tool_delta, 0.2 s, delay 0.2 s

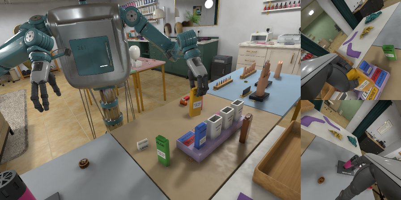R -382 215 500, 0 100 0, 12 0 -99, 96, tips 15 -12 123, 21 106 124, 4 106 125. L 163 275 580, -1 100 0, -33 0 94, 19, tips 15 -29 124, 20 -63 125, 4 -63 125. Base. Camera 1316, -5 45 89, 99 10 0

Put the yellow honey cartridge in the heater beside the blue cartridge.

R500500500 L449446478500500470485t501484495i500510497m500506498 B500500500
